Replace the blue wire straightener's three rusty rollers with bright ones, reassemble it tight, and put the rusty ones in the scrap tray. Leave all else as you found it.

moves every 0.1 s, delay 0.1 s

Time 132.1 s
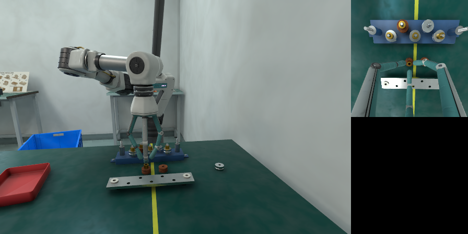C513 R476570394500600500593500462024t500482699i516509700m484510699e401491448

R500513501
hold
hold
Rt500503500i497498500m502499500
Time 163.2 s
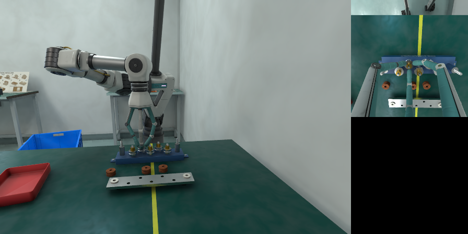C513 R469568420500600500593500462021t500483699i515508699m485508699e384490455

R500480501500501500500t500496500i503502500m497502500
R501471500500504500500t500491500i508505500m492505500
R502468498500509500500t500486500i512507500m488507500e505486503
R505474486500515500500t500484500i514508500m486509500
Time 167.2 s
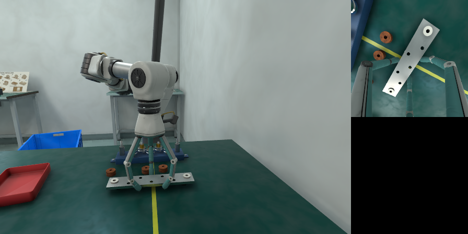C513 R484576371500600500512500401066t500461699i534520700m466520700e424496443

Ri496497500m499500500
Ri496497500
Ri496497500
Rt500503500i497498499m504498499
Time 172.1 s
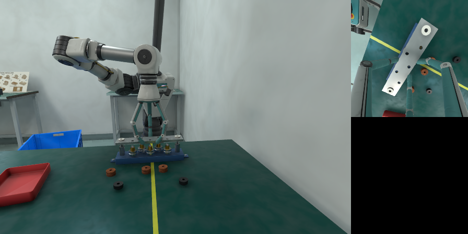C513 R478561415500600500512500401053t500459699i524515699m474515699e394480454

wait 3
R501499501500499500500
R501503502
R500507502
R500509502
R500509501t500512498i498493499m500494499
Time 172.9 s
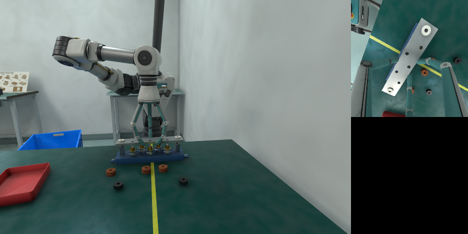C513 R478563415500600500513500401053t500459699i524515699m474515699e394480454

R501506501t500504500i499497500m500498500
Rt500499500i501500500m499500500
Rt500499500i502500500m499500500
Rt500498500i502500500m498501500
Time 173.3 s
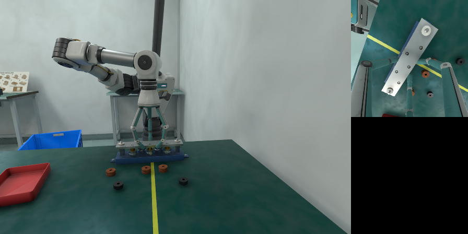C513 R478566415500600500513500401055t500458699i524516699m474516699e394482453

Rt500498500i503501500m497501500
Rt500495500i507503500m493504500
Rt500495500i512506500m490505500
Rt500498500i510505500
Rt500502500
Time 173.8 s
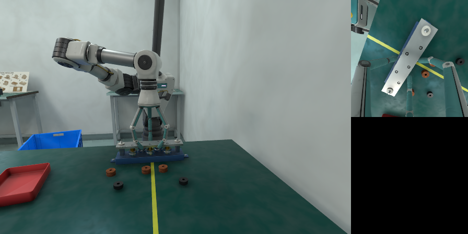C513 R478566415500600500513500401070t500453699i532520699m467520699e394482453

Rt500504500
Rm499500501
Ri500500501
hold
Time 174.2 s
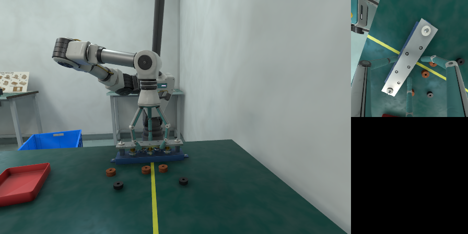C513 R478566415500600500513500401075t500456699i538523700m462522700e394482453

hold
R500490501500497500500t500505500i496497500m505497500
R502480500500492500500t500511500i491494500m510495500
R507474492500478500500t500512500i490493500m511494500e511495498
R515474482500464500500t500497500i489494500m511494500e522498493
R525481469500454500500t500502500i497498499m503498499e535504487
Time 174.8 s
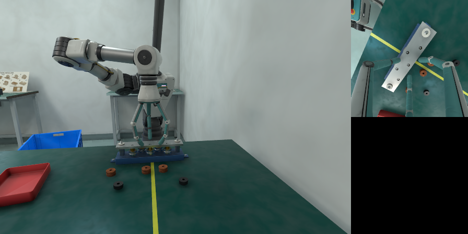C513 R478562415500600500519500402060t500464699i532518700m469518700e395480453

R533489458500450500500t500509499i493496498m507496498e546512483
R538496452499449500500t500507500i497498500m503498500e554518481
R539500450499449500500t500505500e561519483
R539505451499449500500t500501500
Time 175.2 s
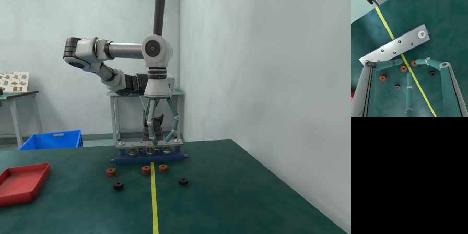C513 R488556401500600501572500430040t500472699i522513699m478513699e409483449

R538512452499449500500t500506499i494497499m506497499
R534521456499449500500t500502500i499500500m501500500
R529526463499449500500t500501500i497499499m502499499e560533497
R519527475498448499500t500500501i503501501m497502501e542529497
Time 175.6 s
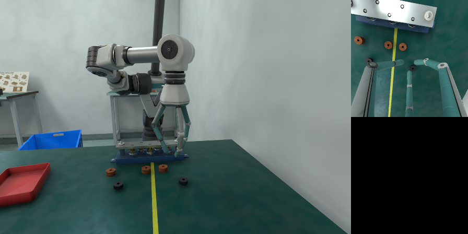C513 R501560384500600501599500484033t500475699i519511699m481511699e432491444

R512526486498451499500e526524497
R504517494499466500500
R501508499499482500500m499500500
hold
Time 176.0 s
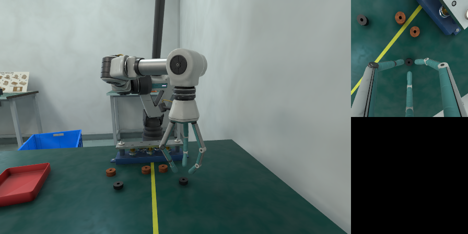C513 R507569377500600501592500538036t500475700i521512700m479513700e442499444

hold
hold
hold
hold
hold
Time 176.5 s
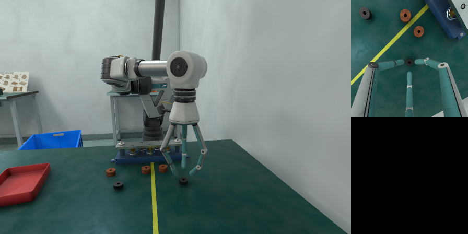C513 R507570376500600500590500543037t500475700i521512700m478512700e442499443

hold
R500509502
R500518503
R500524503
R500521502
R500513501
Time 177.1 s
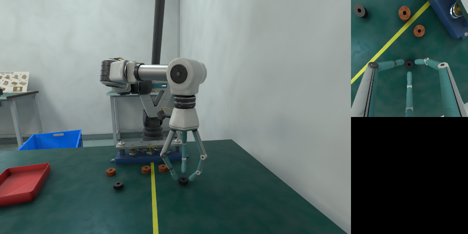C513 R507575377500600500590500543037t500475700i521512700m478512700e441502443

hold
hold
Rt500503500i497498500m503499500
Rt500506500i495497500m505497500
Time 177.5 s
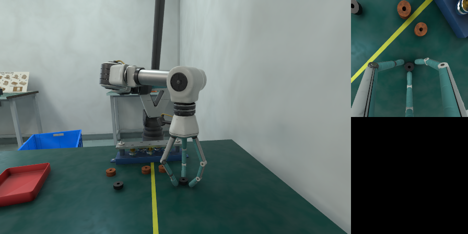C513 R507579376500600500590500543037t500475700i522512700m478512700e441504442

Ri495497500
Rt500506500i495497500m505497500
Rt500506500i495497500m505497500
Rt500501499i498499499m501499499
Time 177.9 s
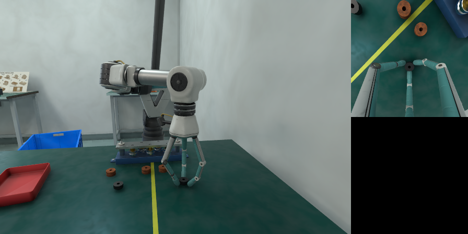C513 R507579376500600500590500543025t500482700i517509700m484510700e441504442

R500499502t500504498i492496497m506496497
Rt500509496i487493495m511493495
Rt500512496i485492494m515492495
Ri486491495
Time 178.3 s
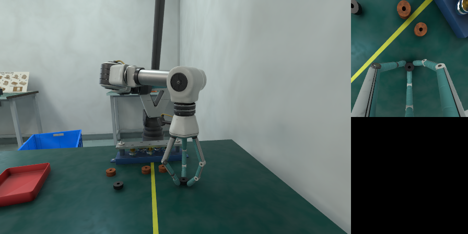C513 R507579376500600500590500543022t500482699i515509699m484509699e441504442

hold
hold
R500490502500491500500
R500480503500480500500e506494502
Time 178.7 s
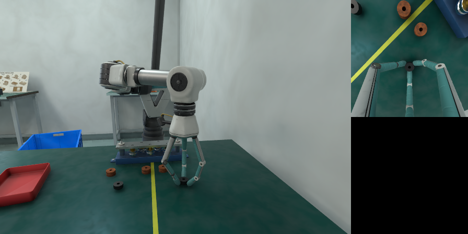C513 R507579376500600500590500544021t500483699i515509699m485509699e441504442

R500465507500463500500e502486504
R499454514500449500500e496481504
R498450526500440500500e485480502
R497453538500436500500e476481501
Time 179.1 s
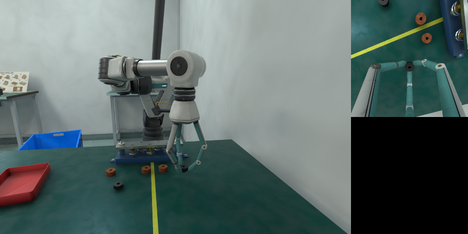C513 R506567379500600500562500579021t500483699i515509699m485509699e439499443

R496461551500435500500e466484501
R495469559500435500500e463488501
R494478565500435500500i487490494m513491495e463493501
R495486567501435500500e467498501
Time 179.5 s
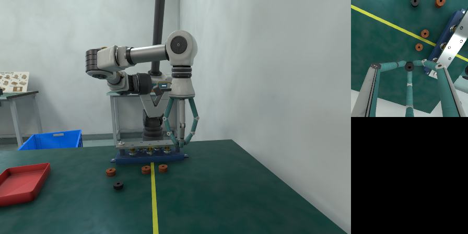C513 R505554396500600499489501599021t500483699i515509699m485509699e428492444

R495495566501435500500e473503500
R495502560501435501500e478509499
R496511544501439501500e485512498
R498517527501447500500
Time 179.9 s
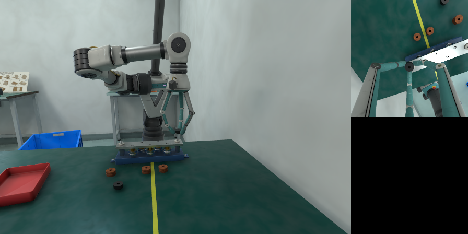C513 R503553417500600499422501563021t500483699i515508699m485509699e416492444

R500514513501465500500
R500507505501482500500
hold
hold
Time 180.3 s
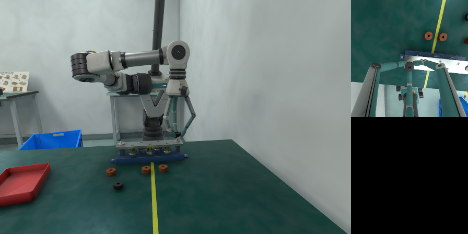C513 R503558422500600500404500527021t500483699i515508699m485509699e414496444

hold
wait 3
R501501501
R501503500
R501506500
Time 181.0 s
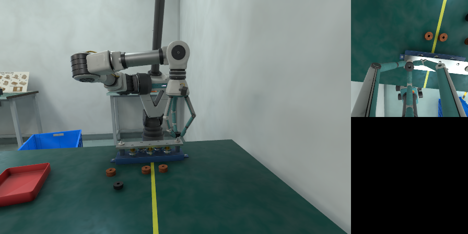C513 R503558422500600500404500527021t500483699i515508699m485509699e414496444

R500507501
R500505502
hold
R501500501
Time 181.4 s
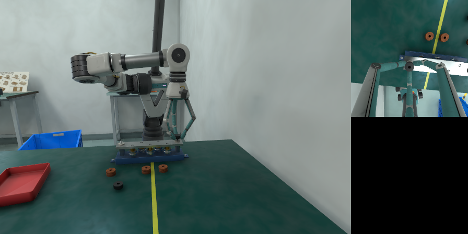C513 R503560422500600500404500527021t500483699i515508699m485509699e414497443

hold
Rt500510497i488490495m513490495
hold
R501499501500513500500t500515496i482486493m518487493
R501499501499537500500t500516495i481486492m519486492e500496501
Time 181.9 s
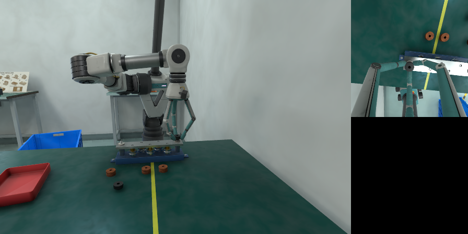C513 R503560422500600500404500528021t500483699i515508699m485509699e414497443

R501499501499559500500m519486492
R500499502499571500500e498489503
R500499501500575500500
R500499501500575500500e500489503
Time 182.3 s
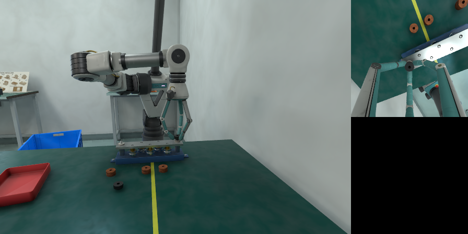C513 R503560422500600500442500581021t500483699i515508699m486509699e413495444

R500499501500575500500
R500499502500575500500e502489503
R501499502500576500500
R501499502500576500500e502487504
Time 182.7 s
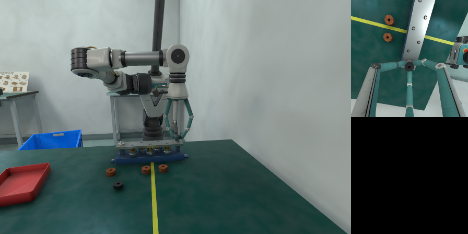C513 R503561422500600500527500596021t500483699i515508699m486509699e413491445

R501499502500575500500
R501499502500575500500i480488492m517485492e504487504
R501499502500575500500
R501499502500575500500e503486505
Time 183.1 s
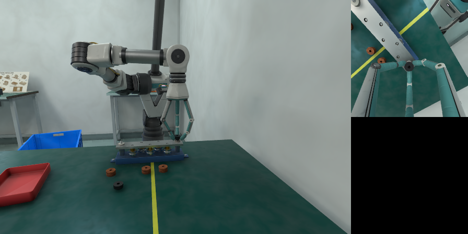C513 R503561422500600500587500549021t500483699i515507699m485508699e414486447

R501499502500575500500
R501499502500576500500e504484506
R501499502500576500500i483487493m519487492
R501499502500575500500e506485506
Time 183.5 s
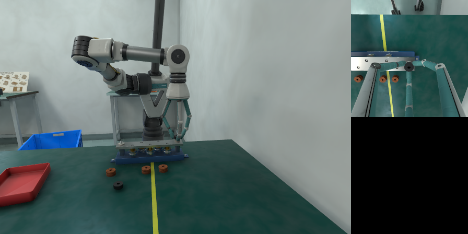C513 R503561422500600500588500452021t500483699i514508699m484508699e415481449

R501499502500575500500
R501499502500575500500e508484507
R501499502500575500500
R501499501500575500500i483486492e509481510
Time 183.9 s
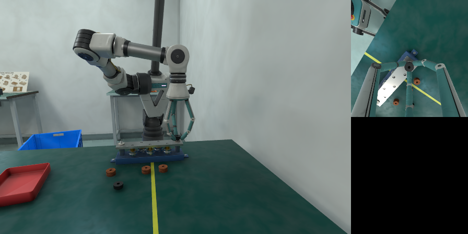C513 R503561422500600500518500402021t500483699i514508699m485508699e416475451

R501499502500575500500
R501499502500576500500e510481511
R501499502500576500500
R501499501499575500500e512480513
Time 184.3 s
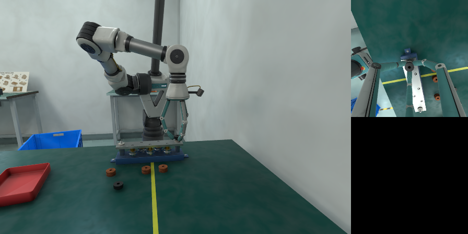C513 R503561422500600500443500418021t500483699i514508699m485509699e419468455

Rt500508498i490493497m510492497
R502498501500501500500t500501500i499500500m500500501
R502498502500458500500t500499500i501501500m499500500e494515490
R501498501500434500500t500498500m499500500
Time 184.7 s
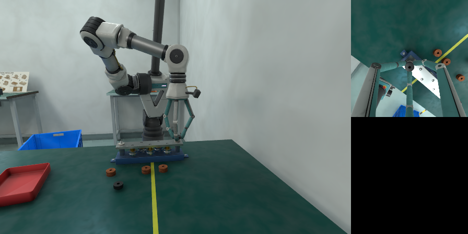C513 R503561422500600500407500464023t500483699i515509700m484509700e422463458

R501497502500426500500t500497500i502499500m499501499e489523486
R500497501500425500500t500497500i502500500m499502500
R500497501500425500500t500497500i503501500m498502499e492523487
R500498501500425500500
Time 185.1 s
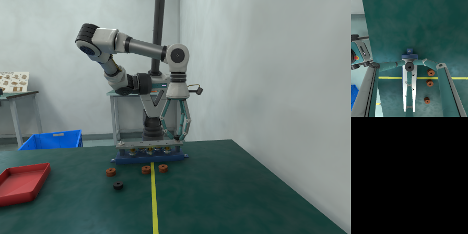C513 R503560422500600500474500404029t500479699i517510700m482511700e418469454

R500498502500425500500i502501500e494520490
R500498502500425500500t500499500i502501500m499500500
R501499501500425500500i501501500e497519492
R501499501500425500500t500499500m499500501
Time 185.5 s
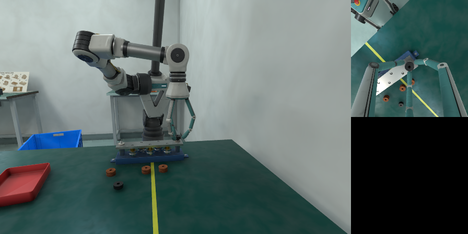C513 R503560422500600500559500419033t500477699i520511700m480511699e416476451

R500499501500425500500e497519492
R500499502500425500500
R500499501500425500500e500517493
R501499501500425501500
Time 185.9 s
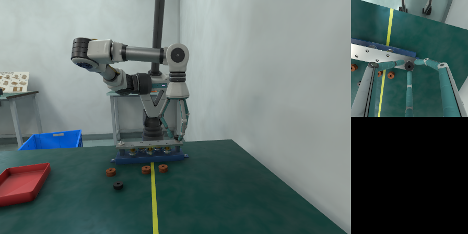C513 R503560422500600500600500495034t500476699i520511700m479512700e414482448

R501499501500425500500e502515494
R501499501500424500500
R500499502500424500500e499515495
R500498502500425500500
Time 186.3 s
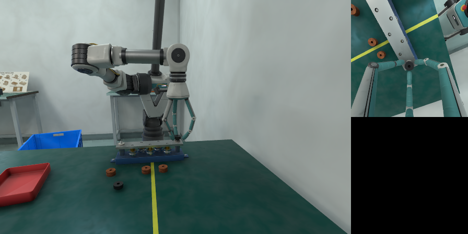C513 R503560422500600500566500575034t500476699i520511700m479512700e414487446

R500498502500425500500e500513496
R501499501500425500500
R500499501500425500500e501514496
R501499501500425500500
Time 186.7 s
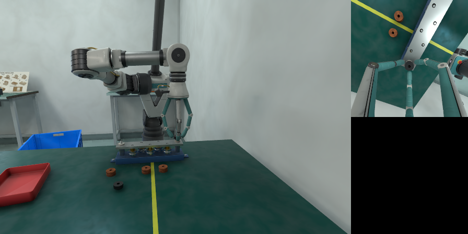C513 R503560422500600500494500600034t500476699i520511700m479512700e414492445

R500499502500425500500t500504500i495498500m505497500e501514496
R501499501500425500500
R501499501500438500500t500504500i495497500m505497500e500509498
R501499501500462500500t500504501i495497500m505497500
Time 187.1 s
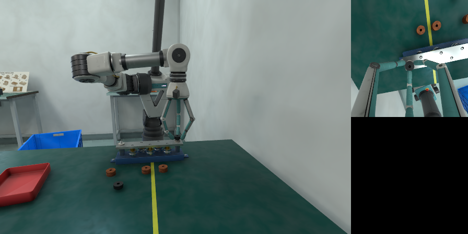C513 R503560422500600500418500557027t500480699i517510700m483510700e414496443

Rt500504501i500499500m501500500
R500499501500495500500t500505500
Rt500504498i492494497m508497497
Rt500510496i484489494m517492494
